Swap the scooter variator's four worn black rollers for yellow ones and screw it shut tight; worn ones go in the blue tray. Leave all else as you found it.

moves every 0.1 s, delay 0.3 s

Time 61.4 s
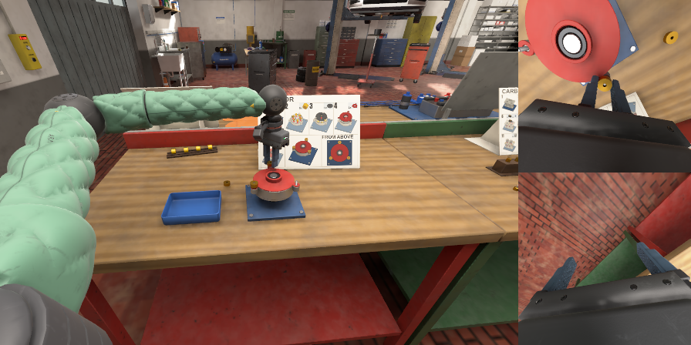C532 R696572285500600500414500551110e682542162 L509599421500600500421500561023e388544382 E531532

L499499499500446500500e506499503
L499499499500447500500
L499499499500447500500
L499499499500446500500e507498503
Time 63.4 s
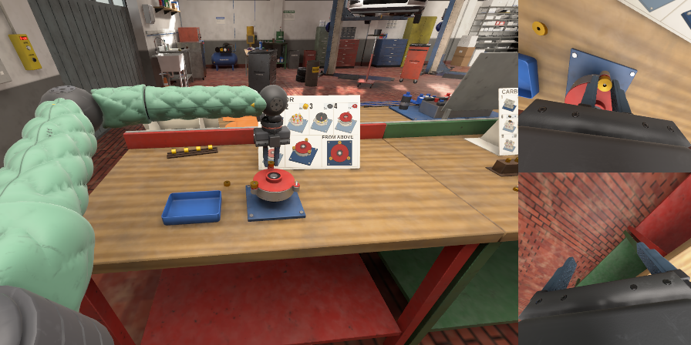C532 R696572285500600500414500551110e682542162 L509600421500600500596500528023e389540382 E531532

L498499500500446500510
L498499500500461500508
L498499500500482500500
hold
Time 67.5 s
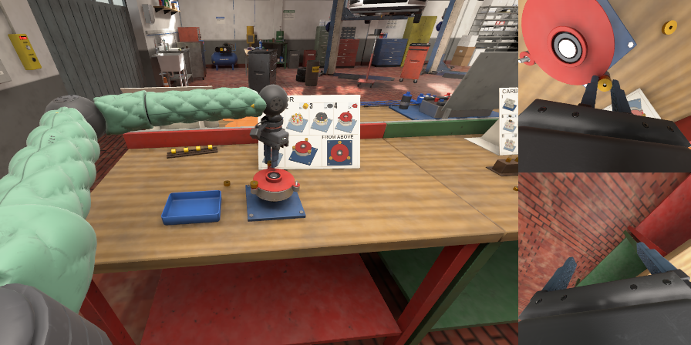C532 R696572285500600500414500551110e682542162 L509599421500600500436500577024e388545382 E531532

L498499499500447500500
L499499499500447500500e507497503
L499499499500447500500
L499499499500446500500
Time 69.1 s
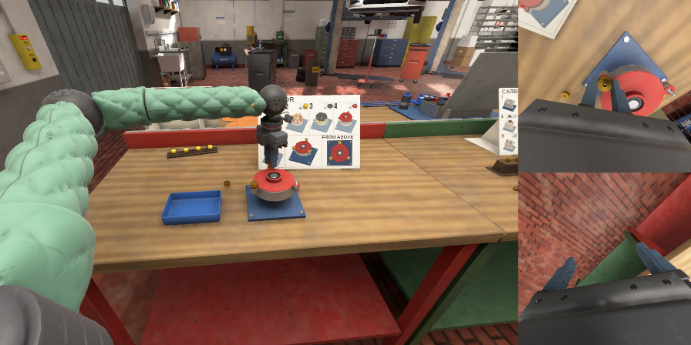C532 R696572285500600500414500551110e682542162 L509599421500600500563500422024e389542382 E531532

L499499501501446500500
L499499501501445500500
L499499501500447500500e504499502
L499498501500447500500
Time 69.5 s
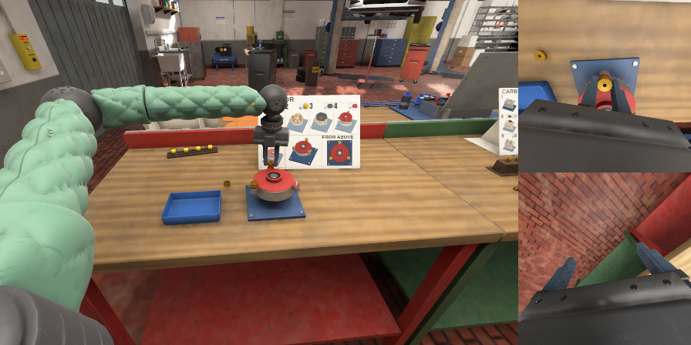C532 R696572285500600500414500551110e682543162 L509599421500600500600500492024e389541382 E531532

L498498500501446500500e505496502
L498497500501446500500
L498497500500448500500
L498498500500463500500
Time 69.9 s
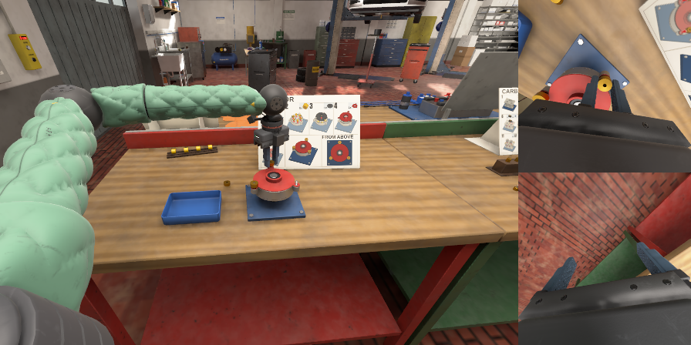C532 R696572285500600500414500551110e682542162 L509599421500600500574500567024e389539382 E531532

L499498500500485500500
hold
hold
L498491500
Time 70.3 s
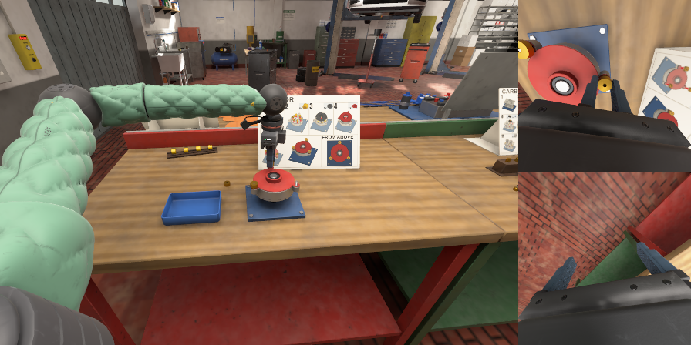C532 R696572285500600500414500551110e682542162 L509599421500600500522500598024e389539382 E531532

L497483500500502500500e504493501
L493477500500511500500e501491499
L488477499500523500500
L477484499500537500500
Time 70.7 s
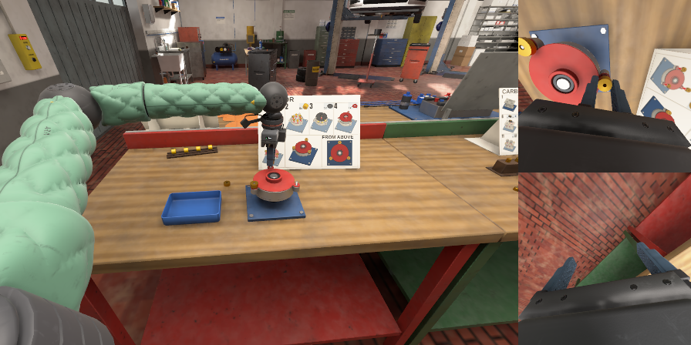C532 R696572285500600500414500551110e682542162 L509597421500600500522500598024e389539382 E531532

L466494500500546500500
L458499500500548499500e472509485
L453499500500547500500e469508482
L450499500500546500500e468511480
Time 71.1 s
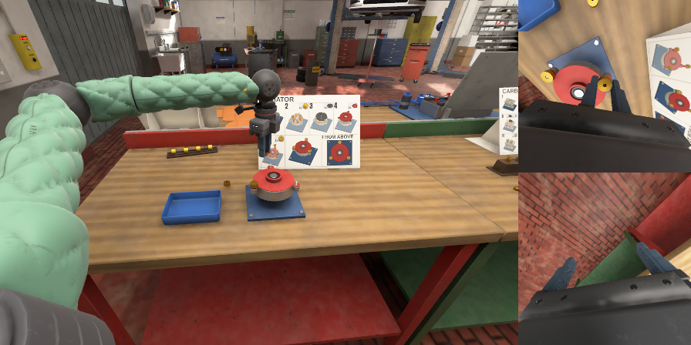C532 R696572285500600500414500551110e682542162 L502589421500600500561500580024e384536379 E531532

L448504499500547500500e468513478
L449509499500546500500e469514477
L452519500500546500500e471515477
L455532500500546500500e474517478
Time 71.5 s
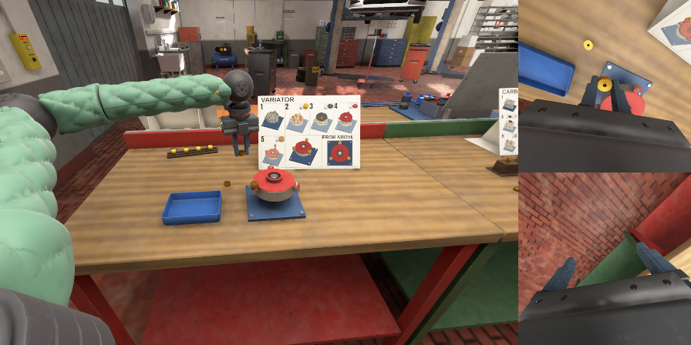C532 R696572285500600500414500551110e682542162 L482590422500600500598500521024e369541370 E531532

L460542500500547500500e479517481
L469548500501549501500e485513486
L479549499501545500500
L488540499500530500500
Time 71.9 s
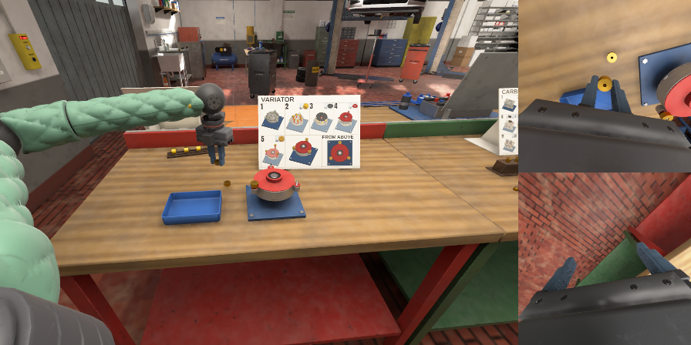C532 R697571286500600500414500551110e683542162 L462601422501600500588499452024e354548358 E531532

L495529499500515500500
L499515499
L500506499
hold
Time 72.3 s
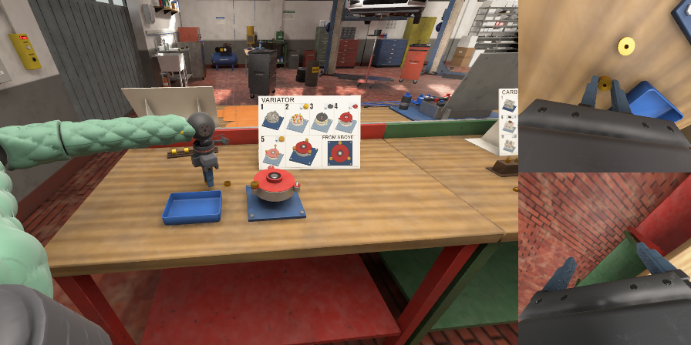C532 R697572286500600500414500551110e683542162 L454621422500600500550500413024e349554352 E531532

L500499499
hold
hold
L499499499500500500512
hold
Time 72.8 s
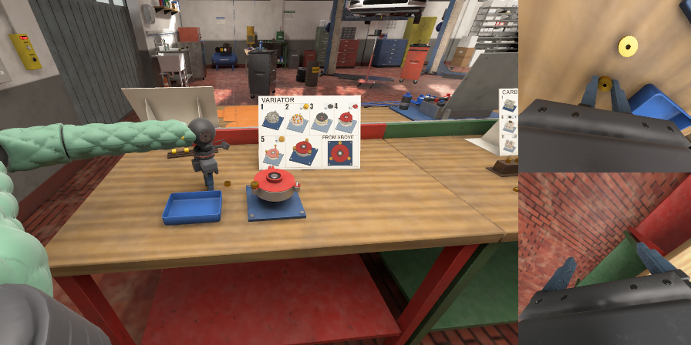C532 R697572286500600500414500551110e683542162 L454624422500600500548500412024e349554353 E531532

hold
hold
L500497499500502500500
L500489499500509500500
L501478498500519500506
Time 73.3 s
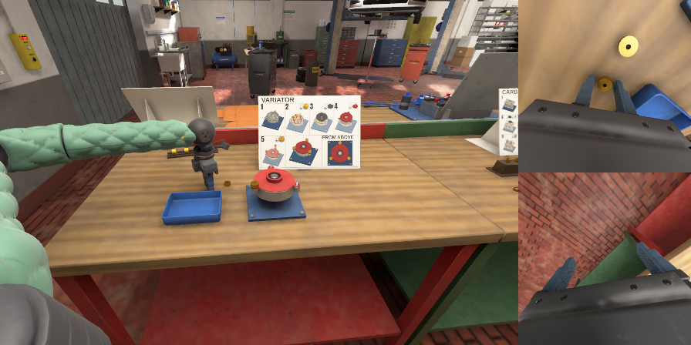C532 R697572286500600500414500551110e683542162 L454624422500600500548500412036e349554353 E531532

L505460495500536500500
L513445490500552499500
L525440481500558500500e513486513
L535445474500558500500e518482518
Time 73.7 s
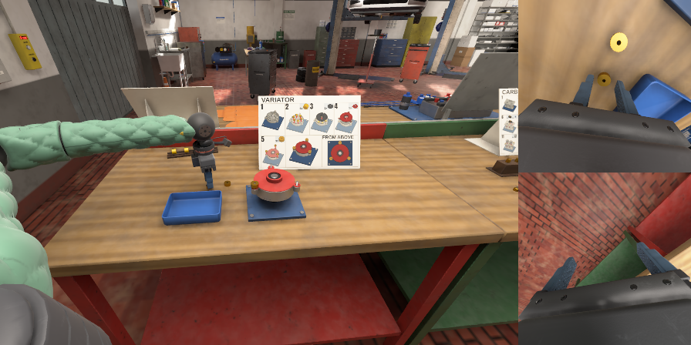C532 R697572286500600500414500551110e683542162 L454618421500600500529500404042e349554352 E531532

L544460468500557500500e526483524
L550478464500558500500e530486527
L551491463500558500500e532489528
L548497465500558500500e535489528
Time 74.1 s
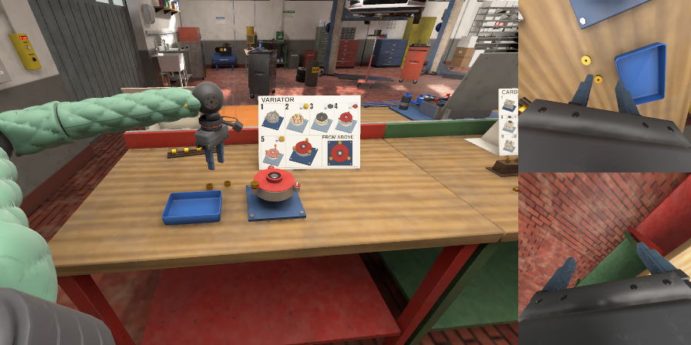C532 R697571286500600500414500551110e683542162 L467593413501600500446501416042e352548356 E531532

L541499469500558500500e533491525
L532502476499557500500e528496521
L519512484499556500500e518502514
L509521492500554499500e510506508
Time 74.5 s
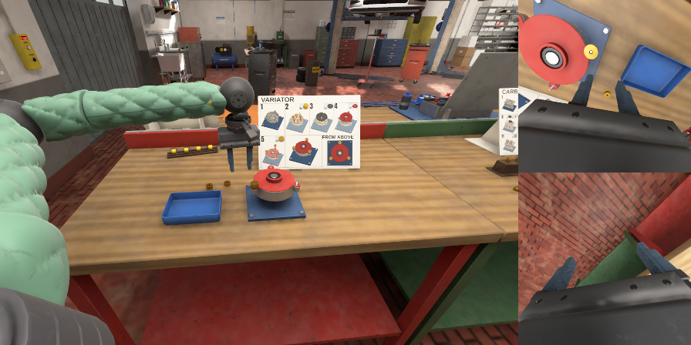C532 R696572286500600500414500551110e682542162 L488590398500600501401500489042e363543366 E531532

L502522497500551499500e507506505
L499518499500544500460
L499510499500527500460
L499502499500509500464
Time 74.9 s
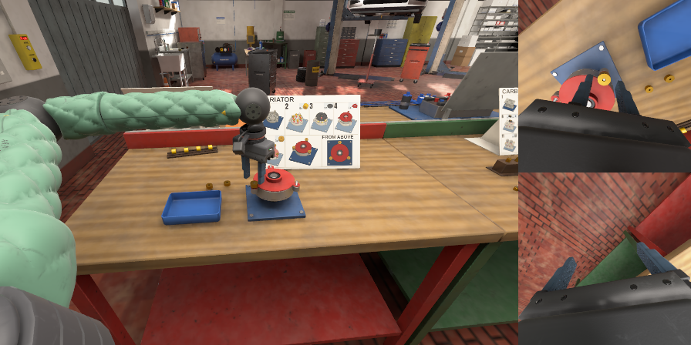C532 R696572286500600500414500551110e682542162 L496596392500600500425500566042e370543371 E531532

hold
hold
hold
L499499499500477500500
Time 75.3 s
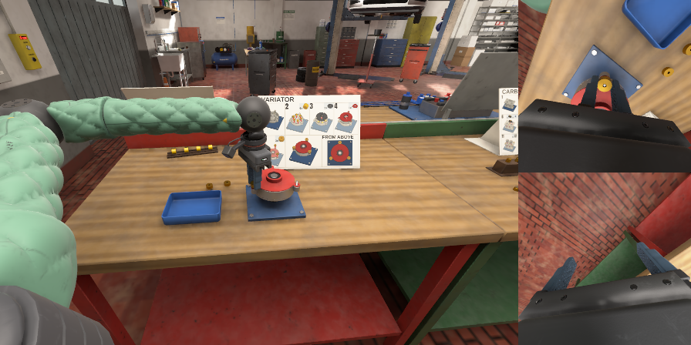C532 R696572285500600500414500551110e682542162 L496600392500600500450500587024e371545372 E531532

L499499499500454500500
L499499499500446500500e505497503
L499499499500446500500
L499499499500447500500
L499499499500446500500e504499503
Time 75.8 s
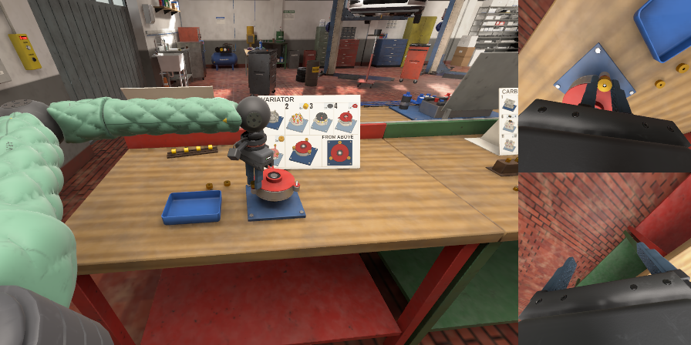C532 R696572285500600500414500551110e682542162 L496600392500600500425500566024e371545372 E531532

L499499499500447500500
L499499499500445500500
L499499499500445500500e505497503
L499499499500446500500
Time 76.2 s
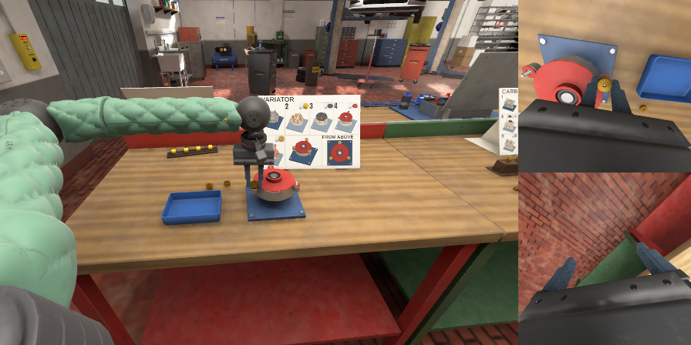C532 R696572285500600500414500551110e682542162 L496600392500600500400500491024e371544372 E531532

L499499499500446500500
L499499499500447500500e504500503
L499499499500446500500
L499499499500446500500e505497503
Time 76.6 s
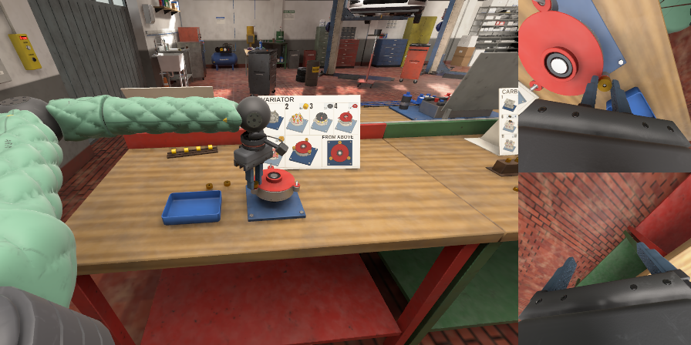C532 R696572285500600500414500551110e682542162 L496600392500600500440500420024e371543372 E531532

L499499499500446500500
L499499499500446500500
L499499499500447500500e505498503
L499499499500446500500
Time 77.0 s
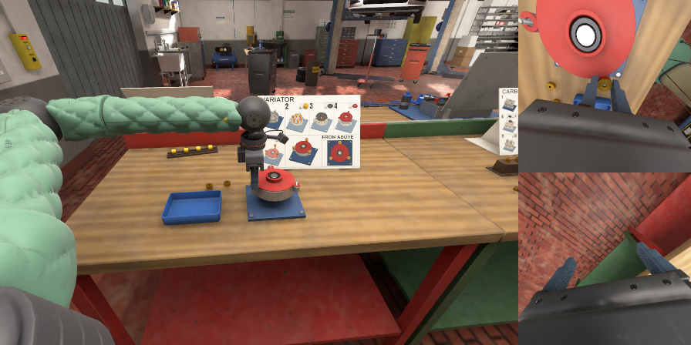C532 R696572285500600500414500551110e682542162 L496600392500600500516500401024e371543372 E531532

L499499499500446500500
L499499499500447500500e505497503
L499499499500447500500
L499499499500447500500
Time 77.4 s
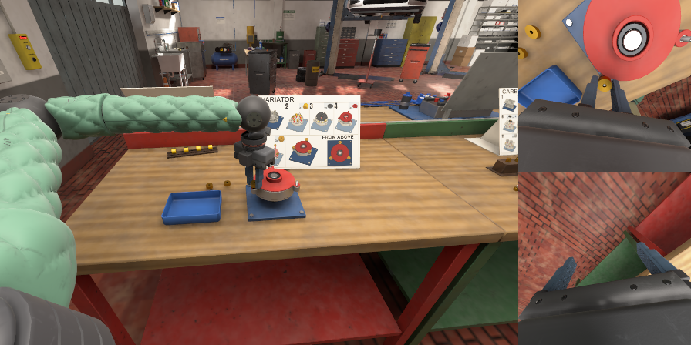C532 R696571285500600500414500551110e682542162 L496600392500600500583500445024e371542372 E531532

L499499499500446500500e504499503
L499499499500445500500
L499499499500446500500
L499499499500447500510e505498503
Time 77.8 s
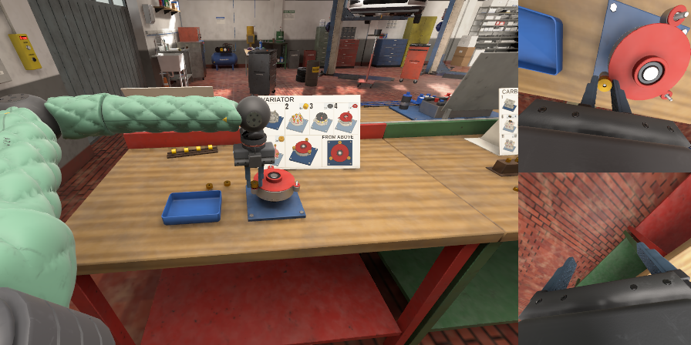C532 R696572285500600500414500551110e682542162 L496600392500600500598500522024e371542371 E531532

L499499499500460500508
L499499499500482500500
L499499499500496500500
hold
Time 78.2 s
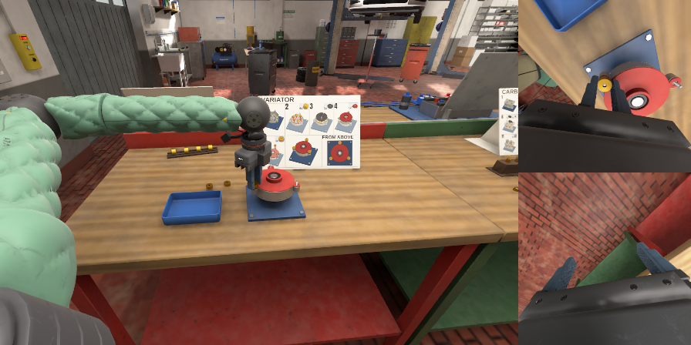C532 R696572285500600500414500551110e682542162 L496600392500600500551500586024e371541371 E531532

L499499500500514500500
L499499500500536500500e503500503
L499499500500550500500
L499499499500554500500
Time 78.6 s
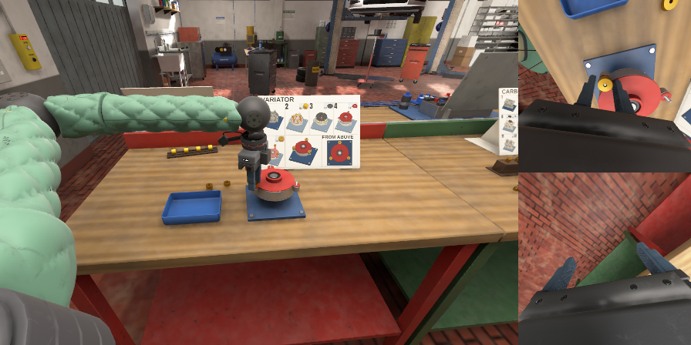C532 R696572285500600500414500551110e682542162 L496600392500600500536500593032e371541371 E531532

L498499499500553500500e505501503
L498499500500554500500
L499499500500554499500e502501502
L499499499500553499500
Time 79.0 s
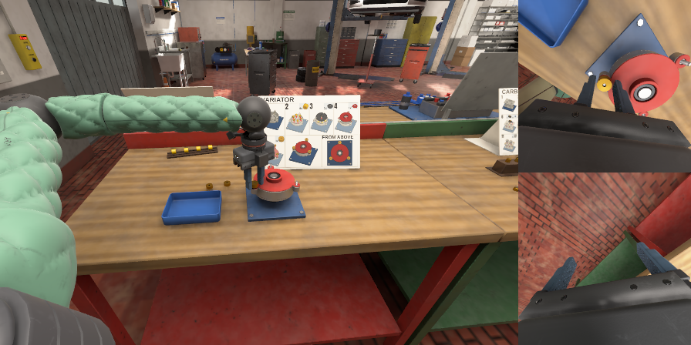C532 R696572285500600500414500551110e682542162 L496600392500600500586500551032e371542372 E531532

L499499499500554500500
L499499499500555500500e504499503
L499499500500554500500
L499498500501554500500
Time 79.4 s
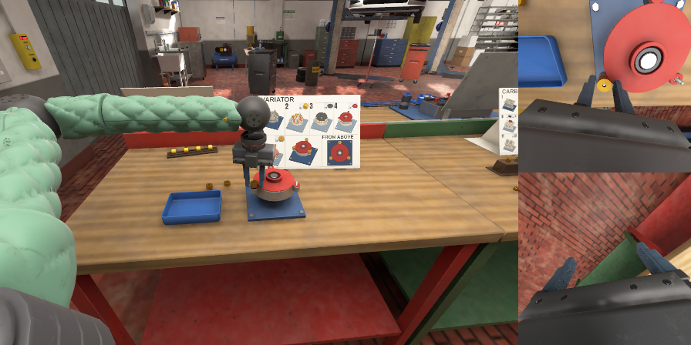C532 R696571285500600500414500551110e682542162 L496600392500600500596500473032e371542372 E531532

L498499499500554500500e504501503
L498499499500553499500
L499499500500554499500
L499499500500553500500e504500503
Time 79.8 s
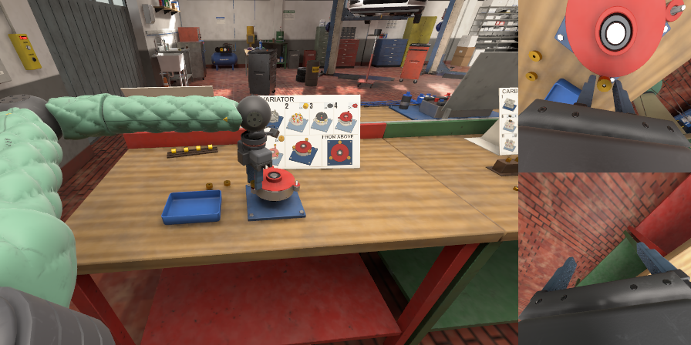C532 R696571286500600500414500551110e682542162 L496600392500600500546500411032e371543372 E531532

L499499500500555500500
L499499499500553500500
L499499499500555500500e503500503
L498499499500554500500
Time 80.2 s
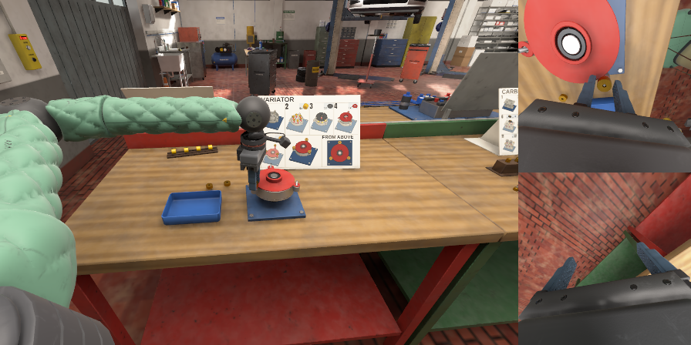C532 R696571285500600500414500551110e682542162 L496600392500600500466500406032e371543372 E531532

L498499500500555500500
L499500500500553500500
L499498500500553500500e504499503
L499499499500553500500
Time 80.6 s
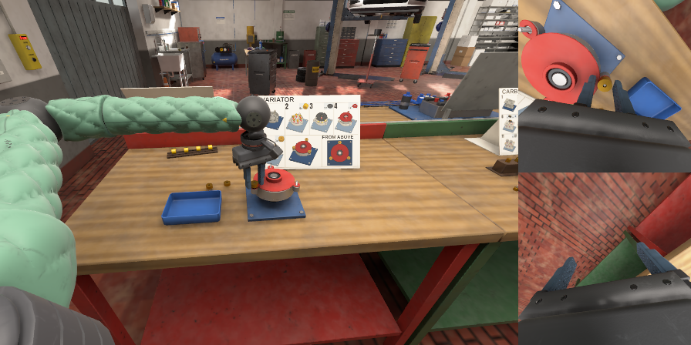C532 R696572286500600500414500551110e682542162 L496600392500600500408500460032e371544372 E531532

L499499499500553500500
L499499499500553500500e503500503
L498499500500547500468
L498499500501527500500
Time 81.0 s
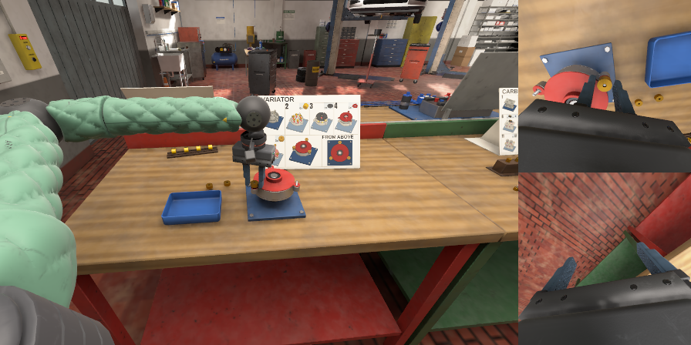C532 R696572285500600500414500551110e682542162 L496600392500600500408500540032e371544372 E531532

L499500499500508500500
L499499499500501500500
L499499499500493500500
L499499499500473500500
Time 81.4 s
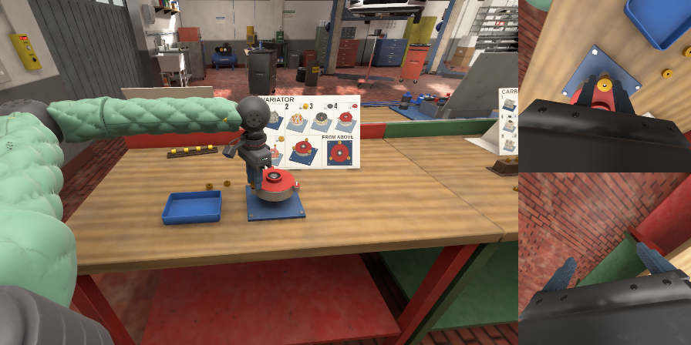C532 R696572285500600500414500551110e682542162 L496600392500600500449500586024e371545372 E531532

L499499499500454500500e504499503
L499499499500447500500
L499499499500446500500
L499499499500447500500e505498503
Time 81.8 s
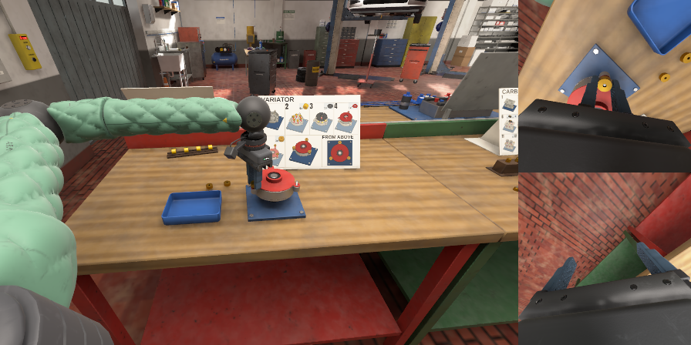C532 R696572285500600500414500551110e682542162 L496600392500600500435500576024e371545372 E531532

L499499499500445500500
L499499499500446500500e505498503
L499499499500447500500
L499499499500446500500e504499503
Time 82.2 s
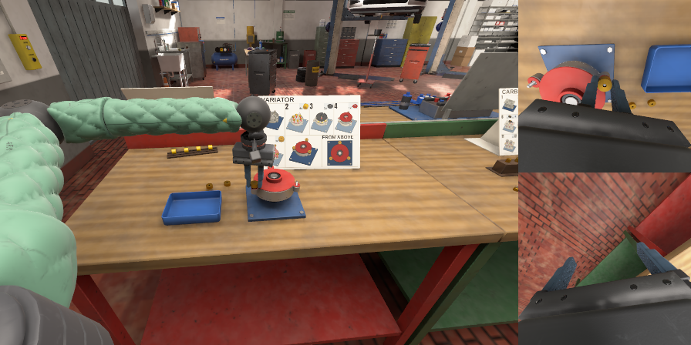C532 R696572285500600500414500551110e682542162 L496600392500600500400500507024e371545372 E531532

L499499499500445500500
L499499499500445500500e505497503
L499499499500446500500
L499499499500446500500
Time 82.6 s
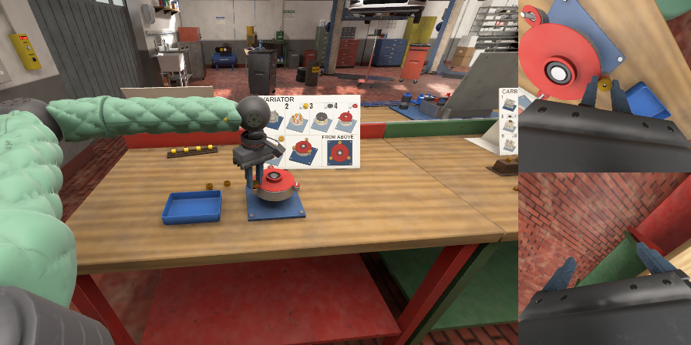C532 R696571285500600500414500551110e682542162 L496600392500600500427500432024e371544372 E531532

L499499499500446500500e504499503
L499499499500445500500
L499499499500446500500e505497503
L499499499500447500500
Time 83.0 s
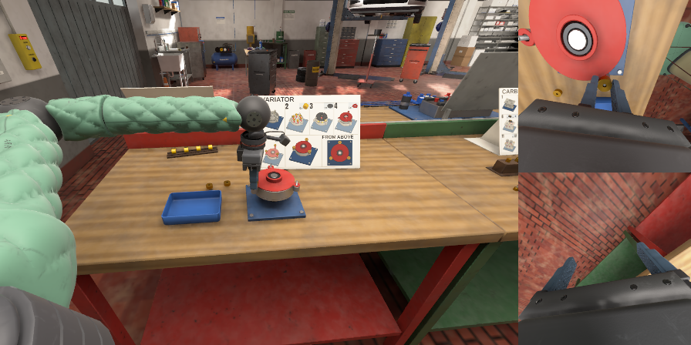C532 R696572285500600500414500551110e682542162 L496600392500600500499500400024e371543372 E531532

L499499499500447500500
L499499499500446500500e504499503
L499499499500446500500
L499499499500447500500e505497503
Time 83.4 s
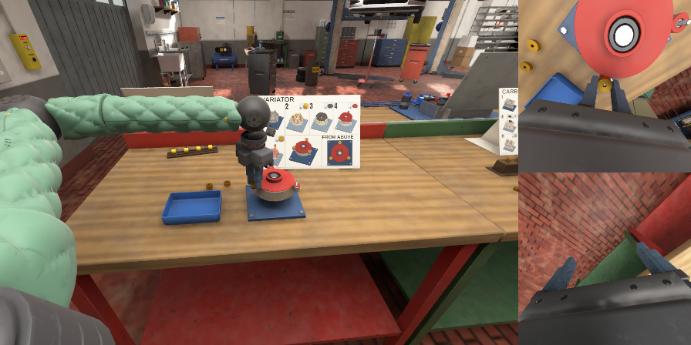C532 R696572285500600500414500551110e682542162 L496600392500600500573500432024e371543372 E531532

L499499499500445500500
L499499499500446500500
L499499499500447500500e505497503
L499499499500446500500
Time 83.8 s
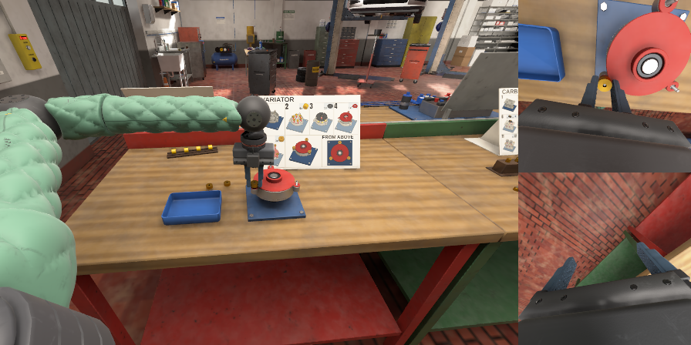C532 R696572285500600500414500551110e682542162 L496600392500600500600500496024e371542371 E531532

L499499499500448500510
L499499499500465500508
L499499499500486500500
hold
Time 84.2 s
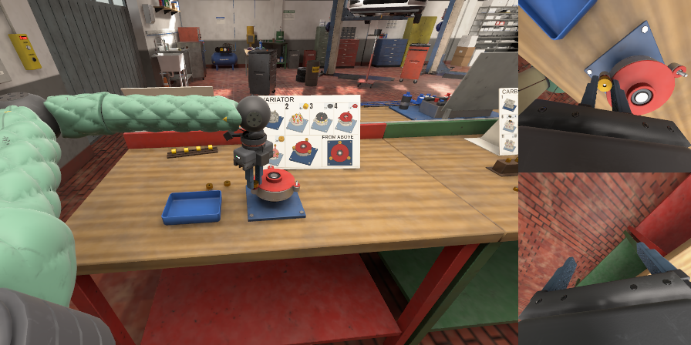C532 R696572285500600500414500551110e682542162 L496600392500600500564500577024e371541371 E531532

hold
hold
hold
hold
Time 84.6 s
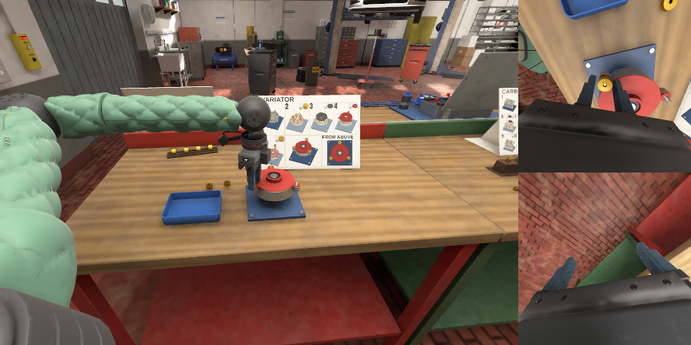C532 R696572285500600500414500551110e682542162 L496600392500600500536500593032e371542372 E531532

L499499500500523500500e505497503
L499499500500545500500
L499499499500553500500
L498499499500553500500e504501503
L498499500500554499500
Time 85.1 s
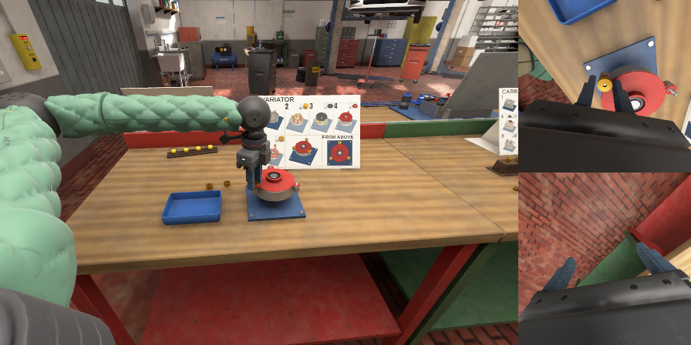C532 R696572285500600500414500551110e682542162 L496600392500600500548500587032e371541372 E531532

L499499500500555499500
L499499499500553500500e504500503
L499499499501554500500
L499499499501554500500
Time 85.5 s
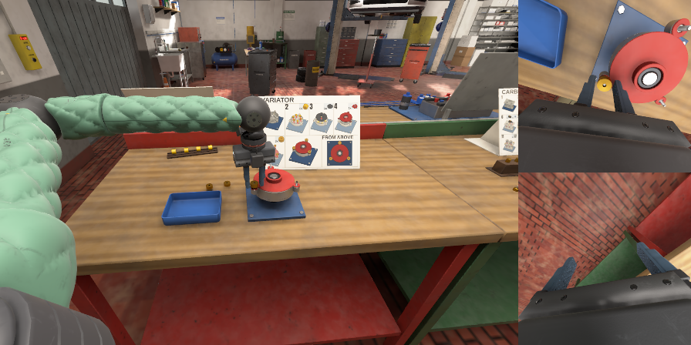C532 R696572285500600500414500551110e682542162 L496600392500600500599500516032e371542372 E531532

L499499499500555500500e503502503
L499498500500554500500
L499499500500553500500e504499503
L498499500500554500500
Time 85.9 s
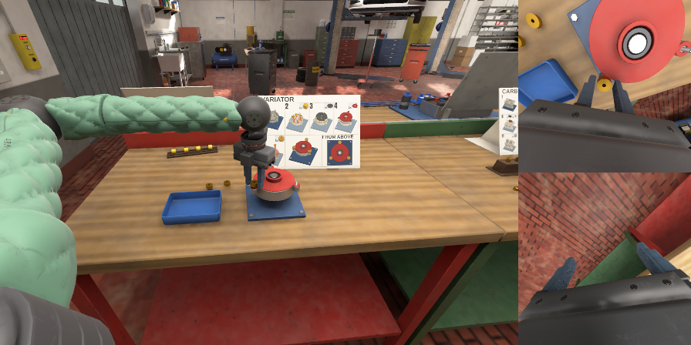C532 R696571286500600500414500551110e682542162 L496600392500600500579500438032e371543372 E531532

L499498500500554500500
L499499499500554500500e504501503
L498500499500553500500
L498499499500553500500
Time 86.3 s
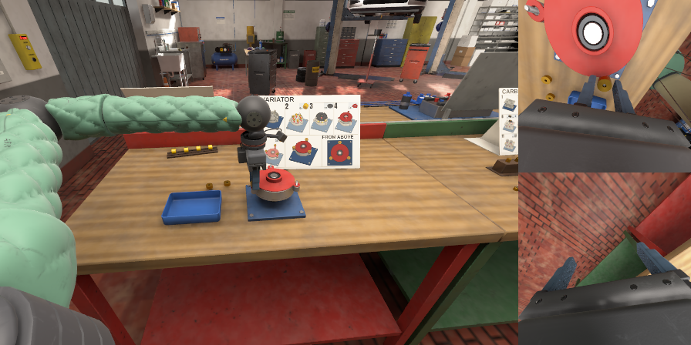C532 R696572285500600500414500551110e682542162 L496600392500600500508500400032e371543372 E531532

L499499499500554500500e504500503
L499499500500553500500
L499499500500555500500
L499500499500554500500e504501503
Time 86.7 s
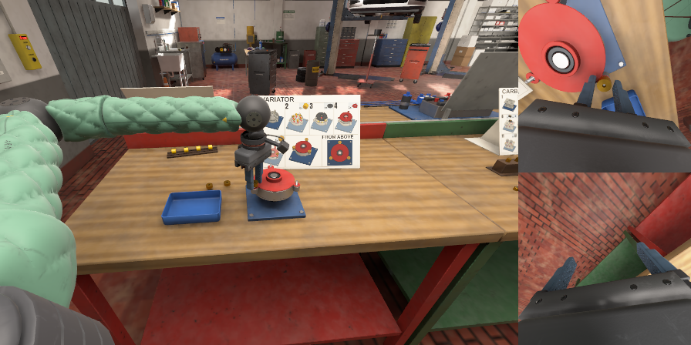C532 R696571285500600500414500551110e682542162 L496600392500600500434500425032e371544372 E531532

L499498500500554500500
L499498500500555500500
L498499499500554500500e505501503
L498500499500553500500
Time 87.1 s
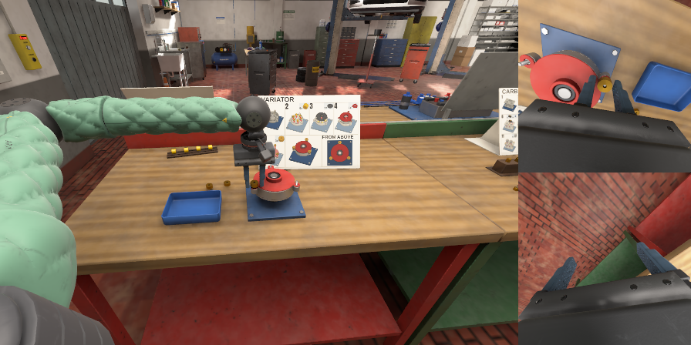C532 R696572285500600500414500551110e682542162 L496600392500600500401500486032e371544372 E531532

L499499499500554500468
L499499500500541500500
L499499500500518500500
hold
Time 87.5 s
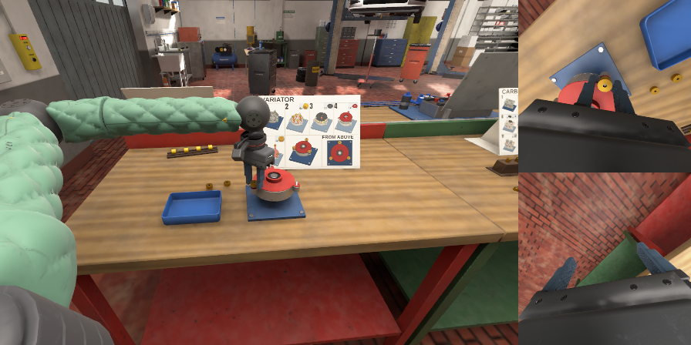C532 R696572285500600500414500551110e682542162 L496600392500600500422500563032e371545372 E531532

hold
L499499499500486500500e505497503
L499499499500464500500
L499499499500450500500e505498503
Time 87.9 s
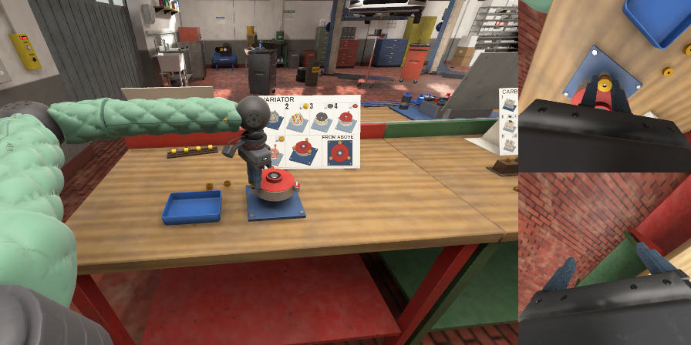C532 R696572285500600500414500551110e682542162 L496600392500600500450500587023e371546372 E531532

L499499499500447500500
L499499499500446500500e505498503
L499499499500446500500
L499499499500446500500
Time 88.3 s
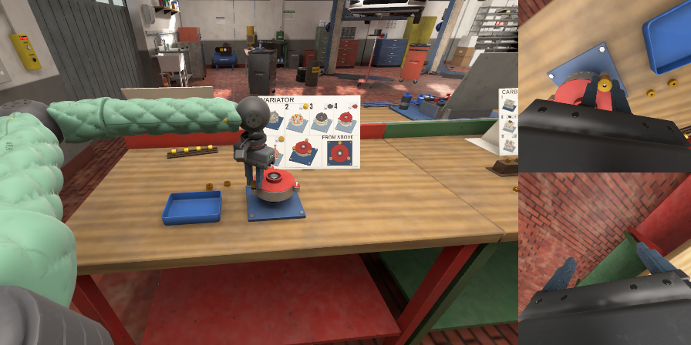C532 R696572285500600500414500551110e682542162 L496600392500600500412500547023e371545372 E531532

L499499499500447500500e505497503
L499499499500446500500
L499499499500447500500
L499499499500447500500e505497503
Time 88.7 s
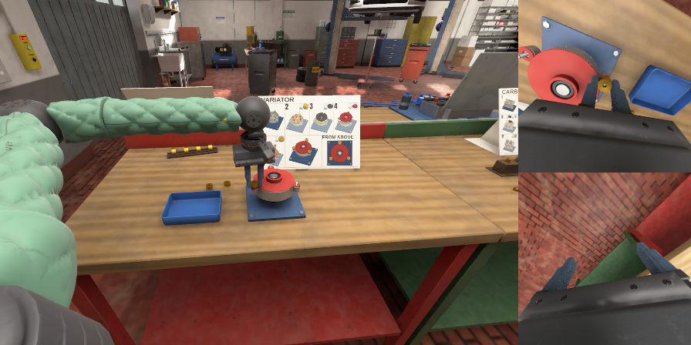C532 R696572285500600500414500551110e682542162 L496600392500600500405500467023e371545372 E531532

L499499499500447500500
L499499499500446500500
L499499499500447500500e504499503
L499499499500446500500
